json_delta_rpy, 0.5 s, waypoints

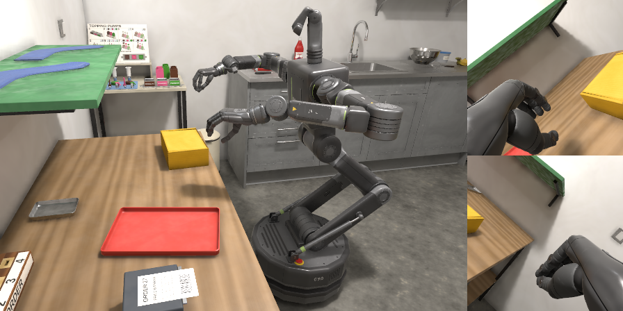R 501 -330 181, 50 18 -85, 80 29 53, 0, tips 14 40 124, 21 49 125, 4 50 125, -13 50 122, -28 53 109. L 498 328 183, 50 -18 -85, -80 29 -53, 34, tips 15 -23 125, 21 -71 126, 4 -71 125, -12 -71 122, -28 -73 109. Base. Camera 656 1373 595, -18 -89 -42, -98 19 2

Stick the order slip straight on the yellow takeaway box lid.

{"right": {"thumb": {"thumb_x": 1.0, "thumb_y": 3.0, "thumb_z": -1.0}, "index": {"index_x": 0.0, "index_y": 0.5, "index_z": -0.1}, "middle": {"middle_x": 0.0, "middle_y": -0.1, "middle_z": 0.0}, "ring": {"ring_x": 0.0, "ring_y": -0.1, "ring_z": 0.0}, "little": {"little_x": 0.1, "little_y": 0.0, "little_z": 0.0}}, "left": {"thumb": {"thumb_x": -0.1, "thumb_y": -0.2, "thumb_z": 0.0}, "index": {"index_x": 0.0, "index_y": 0.1, "index_z": 0.0}, "middle": {"middle_x": 0.0, "middle_y": -0.2, "middle_z": 0.0}, "ring": {"ring_x": 0.0, "ring_y": 0.1, "ring_z": 0.0}, "little": {"little_x": 0.3, "little_y": 0.6, "little_z": 0.0}}, "base": {"forward": 9.0, "left": 69.1, "turn_left": 1.0}}
